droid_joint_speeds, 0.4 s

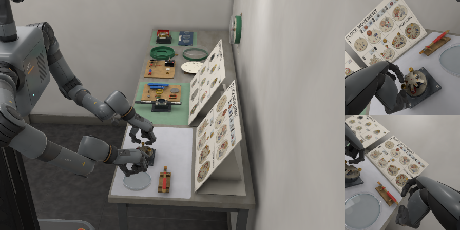R joints 75 86 -121 120 -32 -30 128, 520 -212 112, 29 9 -95, 91 29 30, 11, tips 17 27 107, 26 66 109, 6 43 75, -13 40 66. L joints 12 17 -46 107 -9 -79 53, 508 37 50, 0 -1 -100, -100 -1 0, 9, tips 17 -28 107, 25 -62 109, 6 -44 66, -13 -42 58. Torso joints 761. Base. Camera 684 -1330 1092, -3 84 -55, 100 5 1

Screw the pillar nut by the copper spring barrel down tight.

[-0.01, 0.00, 0.00, 0.00, -0.01, -0.01, 0.00, 0.88, 0.000, 0.000, 0.000, 0.000, 0.000, 0.000, 0.000, 0.000, 0.000, 0.000, 0.000, 0.000, 0.30, -0.21, -0.23, -0.37, -0.23, -0.83, 1.36, 0.91, 0.000, 0.000, 0.000, 0.000, 0.000, 0.000, 0.000, -0.001, 0.014, 0.000, 0.002, 0.012, 0.003, 0.000, 0.000, 0.000]
